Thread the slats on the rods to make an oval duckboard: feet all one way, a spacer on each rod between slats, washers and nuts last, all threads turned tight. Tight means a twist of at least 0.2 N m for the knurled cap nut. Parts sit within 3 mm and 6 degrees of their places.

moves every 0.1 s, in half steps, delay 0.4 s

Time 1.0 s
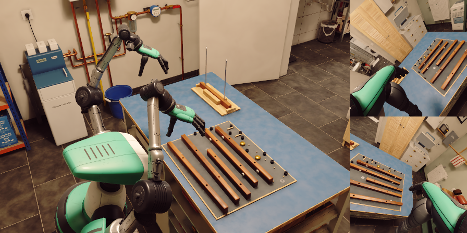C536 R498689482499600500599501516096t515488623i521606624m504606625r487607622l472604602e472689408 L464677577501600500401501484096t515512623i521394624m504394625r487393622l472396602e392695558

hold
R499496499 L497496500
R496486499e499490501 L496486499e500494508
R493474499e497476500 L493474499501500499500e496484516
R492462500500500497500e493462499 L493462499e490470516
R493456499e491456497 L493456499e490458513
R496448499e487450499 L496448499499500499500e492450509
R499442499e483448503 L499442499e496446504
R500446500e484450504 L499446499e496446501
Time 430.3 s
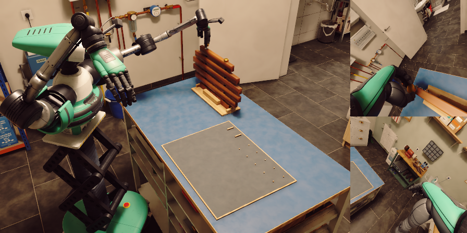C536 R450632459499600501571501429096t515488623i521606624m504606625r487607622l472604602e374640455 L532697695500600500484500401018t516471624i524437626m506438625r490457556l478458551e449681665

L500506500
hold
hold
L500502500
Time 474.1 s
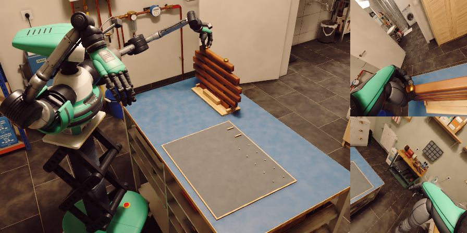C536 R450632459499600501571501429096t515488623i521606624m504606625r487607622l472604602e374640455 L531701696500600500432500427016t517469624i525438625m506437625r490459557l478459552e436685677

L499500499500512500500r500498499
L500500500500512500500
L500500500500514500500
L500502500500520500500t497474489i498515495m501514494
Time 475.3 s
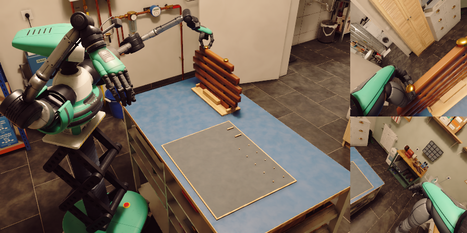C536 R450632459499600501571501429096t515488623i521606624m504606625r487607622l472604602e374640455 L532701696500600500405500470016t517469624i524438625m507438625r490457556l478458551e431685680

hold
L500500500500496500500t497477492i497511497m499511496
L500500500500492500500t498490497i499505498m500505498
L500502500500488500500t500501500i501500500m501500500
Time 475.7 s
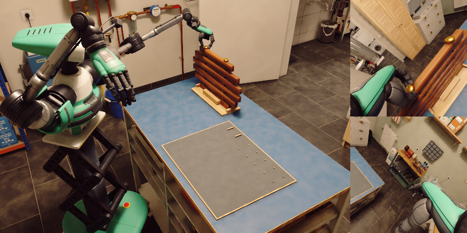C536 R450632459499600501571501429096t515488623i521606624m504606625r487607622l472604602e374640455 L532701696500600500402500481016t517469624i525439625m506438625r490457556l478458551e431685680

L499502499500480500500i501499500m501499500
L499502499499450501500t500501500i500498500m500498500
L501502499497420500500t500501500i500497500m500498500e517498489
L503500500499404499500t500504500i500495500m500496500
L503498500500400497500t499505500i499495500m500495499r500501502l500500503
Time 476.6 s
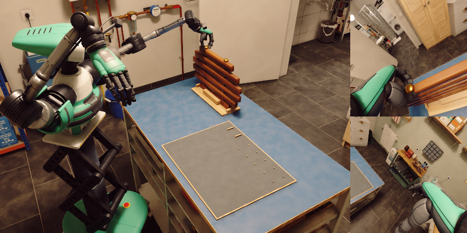C536 R450632459499600501571501429096t515488623i521606624m504606625r487607622l472604602e374640455 L532702696500600499432499427026t517473624i525433625m507432626r490457556l478458551e437685676

L499498501m499503499l500500502
hold
Lt503498500m498504499
Lm499505499l500500501
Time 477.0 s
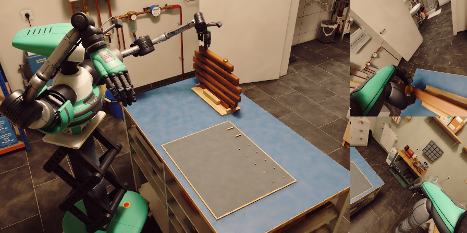C536 R450632459499600501571501429096t515488623i521606624m504606625r487607622l472604602e374640455 L532702695500600499482499402032t514477624i524431625m507428626r490460563l479461557e448684666

Lt504496500m499505499r500500501
hold
Lt505495499m499505498
L499498501t506494499
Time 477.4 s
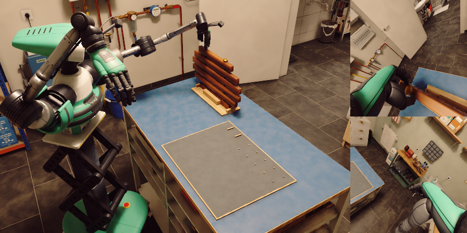C536 R450632459499600501571501429096t515488623i521606624m504606625r487607622l472604602e374640455 L532702695500600500484500401034t512478625i524431625m507429626r490460565l479461559e448684665

Lm499506498
Lt506493499
Lt507492499
Lm499507498
L497498500t508491499
L497498500500502500500
L496498499m498508497
L496498499500504500500t508490498
L494498500500504500500
L496498499500504500500t508489498m499509497
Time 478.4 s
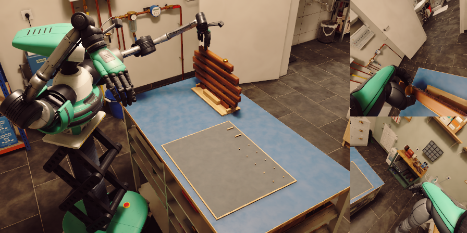C536 R450632459499600501571501429096t515488623i521606624m504606625r487607622l472604602e374640455 L532702695500600500483500401033t513478625i524431625m507429626r490460566l478461560e448684666

L496498499500502500500
L497498500500502500500t507489498m499509496
L497498500500504500500t507488498m499510496
L496498499500504500500
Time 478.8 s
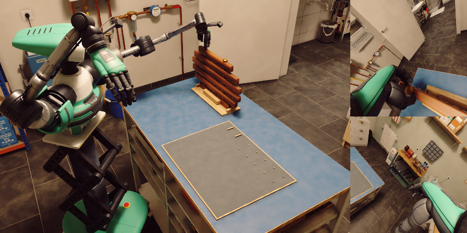C536 R450632459499600501571501429096t515488623i521606624m504606625r487607622l472604602e374640455 L531701695500600500478500402033t515478625i524431625m506429626r490460566l478461560e446684668

L496498499500504500500
L496498499t505488497m499511496
L496498499500502500500
L496498499500504500500t504488497
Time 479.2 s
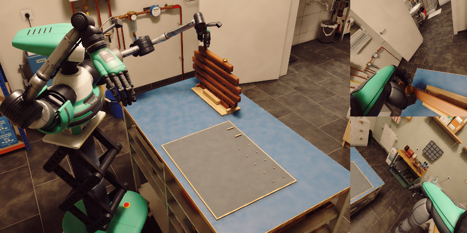C536 R450632459499600501571501429096t515488623i521606624m504606625r487607622l472604602e374640455 L531701695500600500475500403032t516477625i524431625m506429626r490460566l478461560e445685669

L497498500500504500500t500495499i500505500m500504499
L497500500500504500500t498498500i500507500m500502499
L499500499500504500500t497492498i499505499m501501500r500500498l501500499
L499500499500506500500t500481494i498509497m500508497r500500497l501500497
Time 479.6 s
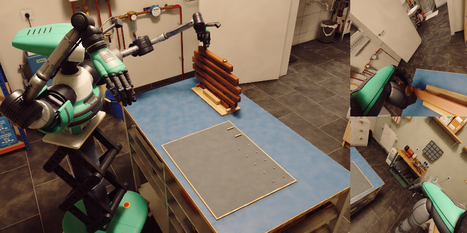C536 R450632459499600501571501429096t515488623i521606624m504606625r487607622l472604602e374640455 L530701695500600500472500404031t517476625i524431625m506429626r490460566l478461560e444685670

L500500500500506500500t502474491i498510496m500512496
L499498501500504500500t501482494m500509497r500500497l501500497
L497498500500510500500t500482494i499511497r500500497
L497498500500524500500l500500498
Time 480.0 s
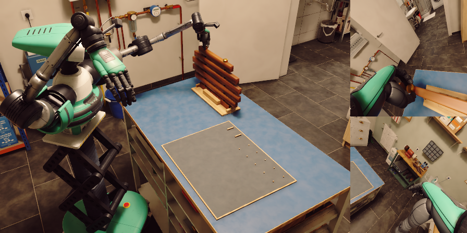C536 R450632459499600501571501429096t515488623i521606624m504606625r487607622l472604602e374640455 L530701695500600500468500405020t516470623i524436625m506434624r490460565l479461559e443685671

L497500500500534500500r500500497l500500498
L499500499500536500500t500478492i498512496m499510497l500500498
L499500499500536500500t499475490i498514495m499511496r499500497l500499498
L500500500499536501500t498472488i497516494m499512495r499499498l500499498
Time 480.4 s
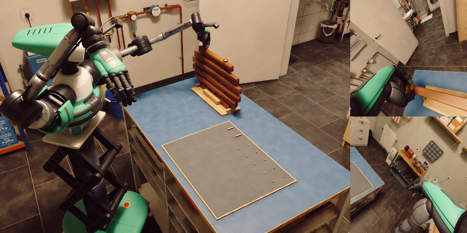C536 R450632459499600501571501429096t515488623i521606624m504606625r487607622l472604602e374640455 L530701695500600500462500408017t517468623i524436625m506436624r491460562l480461556e441686673

L500500500499536501500t497473488l500499498
L500500500500536500500r500499499
L499500499500532500500t495474488r500499499l500499499
L499500499500522500500
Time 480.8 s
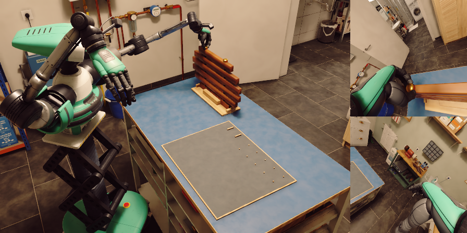C536 R450632459499600501571501429096t515488623i521606624m504606625r487607622l472604602e374640455 L530701695500600500440500420016t520467623i524436625m505437624r490460558l479460553e436686677

L501500499500516500500t493474489i499518494r500499499
L501500499500512500500
L501500499500512500500t492474489r500499499
L500500497500514500500
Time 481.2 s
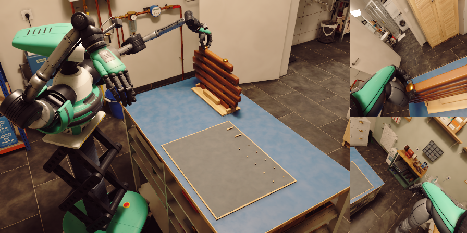C536 R450632459499600501571501429096t515488623i521606624m504606625r487607622l472604602e374640455 L530701695500600500423500436015t522466623i523435625m505438624r490459557l478459551e432685679

L500500500500514500500t491475488i497516494m501510495r500499499
L499500501500512500500m502512495
L499500501500512500500
L499500501500512500500t491476489m501513494
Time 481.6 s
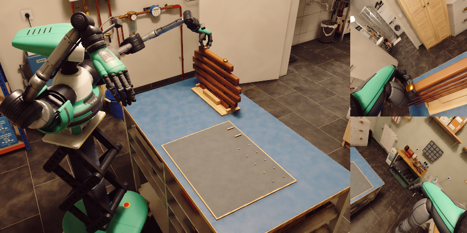C536 R450632459499600501571501429096t515488623i521606624m504606625r487607622l472604602e374640455 L530701695500600500418500443014t521466623i525437625m504437624r490458556l478458551e431685680

L499500501500514500500
L499500501500514500500
L499500501499518501500t490475488i498513495
L499500501499526501500
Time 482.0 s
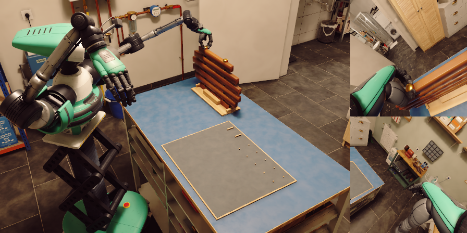C536 R450632459499600501571501429096t515488623i521606624m504606625r487607622l472604602e374640455 L530701695500600500414500450014t520466623i524438624m505436624r490457556l478458551e430685681

L499500501500530500500t489475489
L497500503500522500500
L497500503500516500500
L499500501500514500500
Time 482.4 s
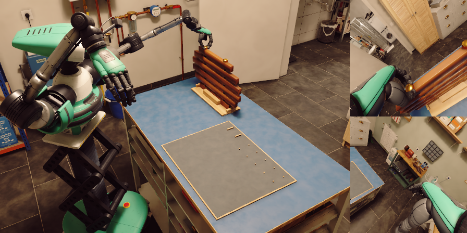C536 R450632459499600501571501429096t515488623i521606624m504606625r487607622l472604602e374640455 L530701695500600500409500460014t519466623i524438624m505436624r490457556l478458551e430685681

L499500501500512500500t491476489i498511496m501515493
L499500501500512500500
L499500504500510500500
hold
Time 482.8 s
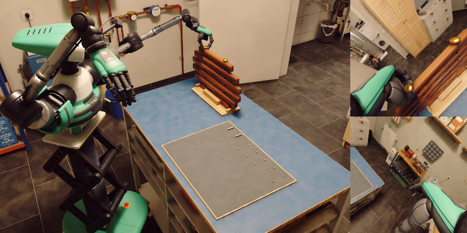C536 R450632459499600501571501429096t515488623i521606624m504606625r487607622l472604602e374640455 L530701695500600500404500474014t517466623i524438624m505435624r490457556l478458551e429685681

L499500501
hold
hold
Lt496488496i498505499m501509497
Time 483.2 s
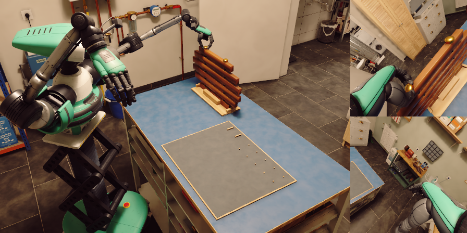C536 R450632459499600501571501429096t515488623i521606624m504606625r487607622l472604602e374640455 L530701695501600500402501480014t516466623i525439624m505434624r490457556l478458551e429685681

Lt499500500i500501500m500501500
Lt500501500i500499500m500499500
Lt500501500i500498500m500499500
Lt499502500i500498500m500498500
Lt499503500i500498500m500498500
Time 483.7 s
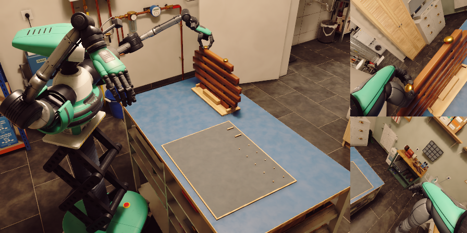C536 R450632459499600501571501429096t515488623i521606624m504606625r487607622l472604602e374640455 L530701695501600500402501480016t516467623i525438624m505434625r490457556l478458551e429685681

Lt499508500i500493500m500494500r500500503l500501501
Lt499508501i499491501m501494500r500501504l501502505
Lt500507501i499491501m501494500r500502507l500501504
Lt500504501i498493501m501498500l500501503
L500496500i498495500m501501500r500500503l500500502
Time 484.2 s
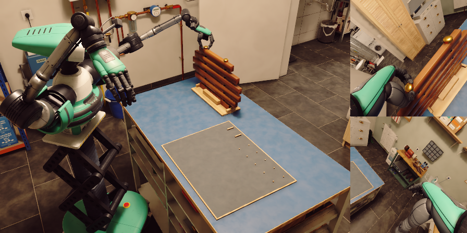C536 R450632459499600501571501429096t515488623i521606624m504606625r487607622l472604602e374640455 L530701695500600500402501481022t516470623i526435624m505429625r490457556l478459551e429685681

L500488500i499499500m500503500r500500502
L497474500i500503500m500504500r500500502l500500502e507490499
L490462496499498501500i501504500
L476460487499490501500t500508500i501495500m500494500r500500502l500500502
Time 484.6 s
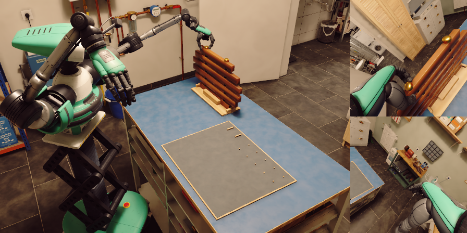C536 R450632459499600501571501429096t515488623i521606624m504606625r487607622l472604602e374640455 L530701695500600500402500481038t515478624i524425625m506423625r490459563l478460556e429685681

L457470475500478500500t500513500i500488500m500488500
L440480469500470500500t500516500i500485500m500485500l501500501
L428486465499464501500
L423490461499462501500
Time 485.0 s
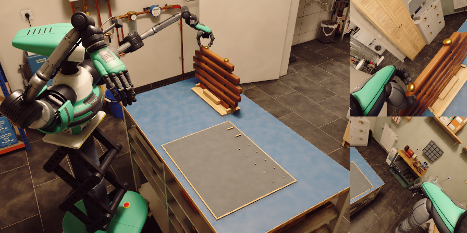C536 R450632459499600501571501429096t515488623i521606624m504606625r487607622l472604602e374640455 L529696694500600499402500480036t515478624i524427625m506427625r490459565l478460558e429683681

L422492460499460501500
L425492460499462501500
L429490461499464501500
L439492468499468501500
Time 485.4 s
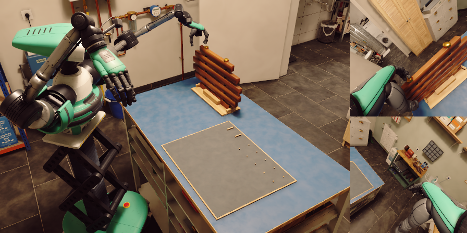C536 R450632459499600501571501429096t515488623i521606624m504606625r487607622l472604602e374640455 L516691688500600500409500458068t515494624i524412625m506412625r490459566l479460559e417680687

L457494478499478501500
L476496487499488501500
hold
hold
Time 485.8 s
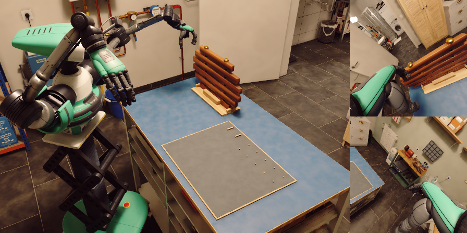C536 R450632459499600501571501429096t515488623i521606624m504606625r487607622l472604602e374640455 L501689680500600500423500436069t515496624i524411625m506411625r490459566l479460559e409677689

L500500500
hold
L504500501500496500500t500494500i500506500m500506500
L516502507500492500500t500488500i500511500m500511500
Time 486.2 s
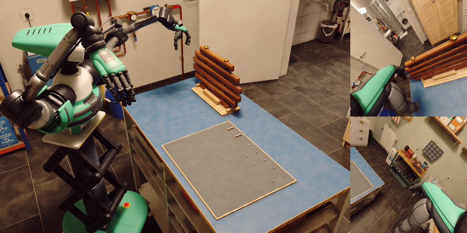C536 R450632459499600501571501429096t515488623i521606624m504606625r487607622l472604602e374640455 L497689677500600500429500430069t515496624i524411625m506411625r490459566l479460559e408677689

L534504517500484500500t500488500i500512500m500512500
L554508525500474500500t500489500i500511500m500511500
L568510531500468500500t500498500i500501500m500501500
L577512533500464500500t500493499i499504499m500503499r500500498l500500499
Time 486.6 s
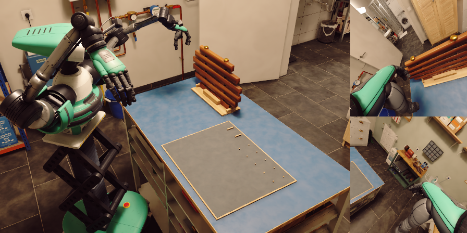C536 R450632459499600501571501429096t515488623i521606624m504606625r487607622l472604602e374640455 L498689678500600500430500428063t515493624i524415625m506414625r490459566l479460559e410677689

L577510533501462499500t500499500i500502500m500502500r500501500l500501501
L577510533503462500500t500498500i500502500m500502500l500500501e589514444
L572508535504464499500t501492499i500505500m500505500r500500499l500500499
L570506532503466497500t500498500i500501500m500501500r499500500l501500500
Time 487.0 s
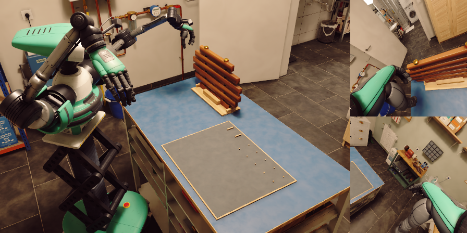C536 R450632459499600501571501429096t515488623i521606624m504606625r487607622l472604602e374640455 L509691683500600499445499417042t515482624i524425625m506424625r490459566l479460559e426683683

L557506525503472497500t500493499i500504500m500504500r500500499l500500499
L538504518503480497500t499504500i500498500m500499500r500500501l500500501
L520502511503488497500
L509500506t500505501
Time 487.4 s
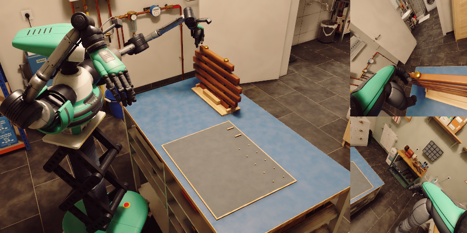C536 R450632459499600501571501429096t515488623i521606624m504606625r487607622l472604602e374640455 L524693690499600499468499405032t516476624i524429625m506429625r490460565l479461559e443684671

hold
hold
hold
L501502504t500498500i500502500m500501500
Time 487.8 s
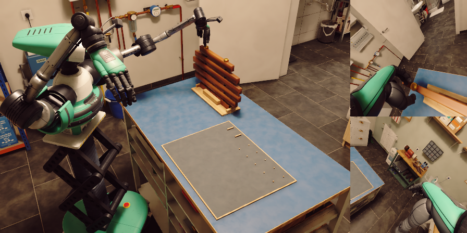C536 R450632459499600501571501429096t515488623i521606624m504606625r487607622l472604602e374640455 L531695693500600499480499402034t515478624i524428625m506428625r490460566l479461559e449682665

L503506508t500494499i500501500
L504512510501500501500t500498500i500501500
L504516510t500495499i500501500m500501500
L501520507t500501500
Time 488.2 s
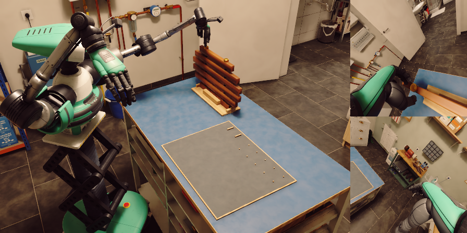C536 R450632459499600501571501429096t515488623i521606624m504606625r487607622l472604602e374640455 L531695694500600500480500402036t515479625i524428625m506428625r490460566l479461560e449682665

L500520503
L500516500
L500510500
L500506500
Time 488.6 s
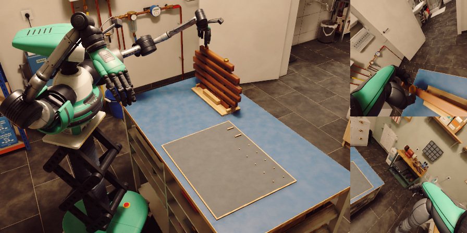C536 R450632459499600501571501429096t515488623i521606624m504606625r487607622l472604602e374640455 L532698695499600500480500402030t515474624i524430625m506430625r490460566l479461560e449683665

hold
hold
hold
L499498499500504500500t500499500
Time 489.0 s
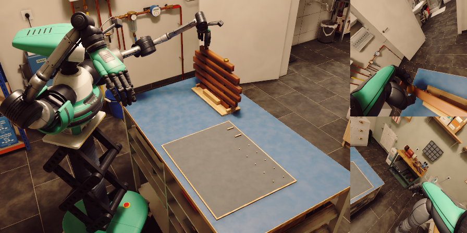C536 R450632459499600501571501429096t515488623i521606624m504606625r487607622l472604602e374640455 L532701696500600500480500402031t515476624i523430625m506430625r490460566l479461560e448684665

L499498499500506500500t501493499i500503500m500503500r500500499l500500499
L499500499500506500500t500496500i500504500m500504500r499500500l501500500
L499500499500504500500t500492500i500509500m500509500r500500501
L500500500500504500500t500496499i500503499m500502499r500499500
L500500500499506501500t501483495i499507498m500507497r500500497l500500498
